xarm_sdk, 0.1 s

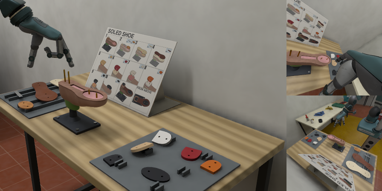R 295 373 1034, 0 0 -100, 56 83 0, 72, tips 15 -12 123, 15 105 124, 6 43 74. Base. Camera 1198 49 1306, -75 54 -37, 59 81 0
arm.set_servo_cartesian([294.8, 373.5, 1033.7, 179.9, -0.2, 145.7])
arm.set_gripper_position(634)
arm.move_thumb(15.2, -12.3, 123.0)
arm.move_index(15.2, 105.4, 123.7)
arm.move_middle(6.2, 43.2, 74.0)
base.move(0.0, 0.0, 0.0)

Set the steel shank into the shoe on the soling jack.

arm.set_servo_cartesian([294.1, 374.0, 1034.1, 179.9, 0.0, 145.7])
arm.set_gripper_position(635)
arm.move_thumb(15.0, -12.0, 123.1)
arm.move_index(15.5, 105.6, 124.2)
arm.move_middle(6.2, 43.2, 73.9)
base.move(1.1, 0.1, 5.8)
